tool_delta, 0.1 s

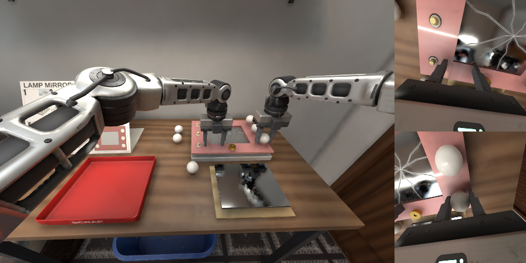R 266 332 413, 0 100 0, 100 0 3, 39. L 67 344 408, 0 100 0, 100 0 3, 58. Base. Head 6 36. Camera 1176, 0 58 82, 100 0 0

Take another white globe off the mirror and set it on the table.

R502500490500500500489 L500500514500500500500 B500500500
